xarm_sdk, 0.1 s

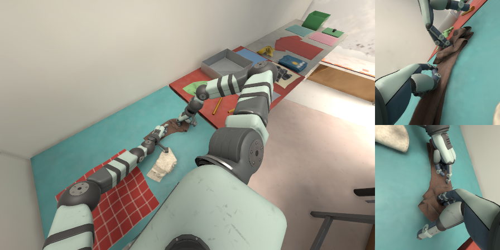R 351 -374 836, -24 -11 -96, 88 40 -27, 81, tips 13 -9 104, 18 87 105, 4 88 106, -10 88 102. L 445 -262 794, 18 -33 -93, -40 84 -37, 0, tips 27 -65 80, 24 -92 102, 5 -34 53, -8 -32 49. Base. Head -52 58. Camera 96 -58 1491, 32 -42 -85, -79 -62 0
right.set_servo_cartesian([351.4, -373.8, 836.4, -164.6, 0.2, 114.9])
right.set_gripper_position(850)
right.move_thumb(13.1, -9.0, 103.8)
right.move_index(17.8, 87.2, 104.9)
right.move_middle(3.9, 88.1, 105.8)
right.move_ring(-10.4, 88.0, 102.3)
left.set_servo_cartesian([444.9, -262.0, 793.8, -158.3, 1.1, -154.2])
left.set_gripper_position(0)
left.move_thumb(27.1, -65.5, 79.6)
left.move_index(24.3, -92.2, 101.9)
left.move_middle(4.7, -34.1, 53.4)
left.move_ring(-8.1, -31.7, 49.1)
base.move(0.0, 0.0, 0.0)
head.move(-51.9, 58.0)

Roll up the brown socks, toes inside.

right.set_servo_cartesian([351.4, -373.8, 836.3, -164.6, 0.2, 114.9])
right.move_thumb(13.1, -9.2, 104.4)
right.move_index(17.9, 87.2, 105.1)
right.move_middle(3.8, 88.9, 105.3)
right.move_ring(-10.5, 88.4, 102.2)
left.set_servo_cartesian([444.6, -261.4, 792.3, -158.3, 1.1, -154.2])
left.move_thumb(27.0, -65.4, 79.6)
left.move_index(24.3, -91.3, 102.6)
left.move_middle(4.7, -34.1, 53.3)
left.move_ring(-8.2, -31.8, 49.0)
